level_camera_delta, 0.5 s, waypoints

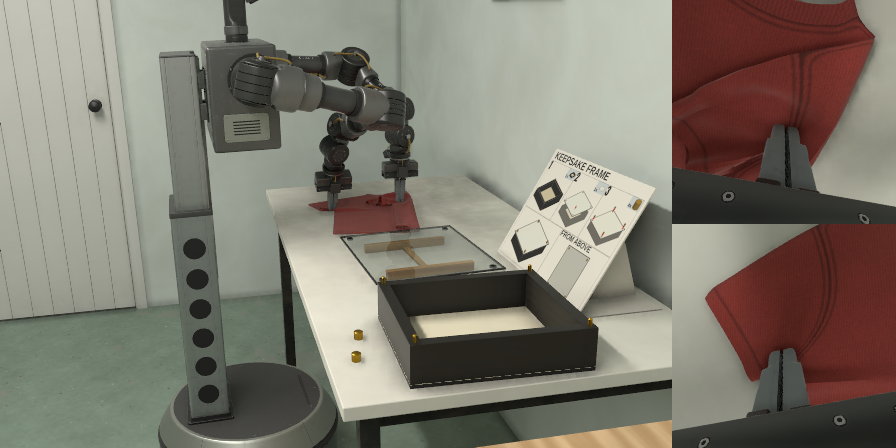R -33 623 2220, -6 94 34, 98 0 18, 2. L 187 622 2283, 0 100 0, 98 0 17, 2. Base. Camera 639, -1 29 96, 100 4 0

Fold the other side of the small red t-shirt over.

R501486497499500501509 L503485502500499500507
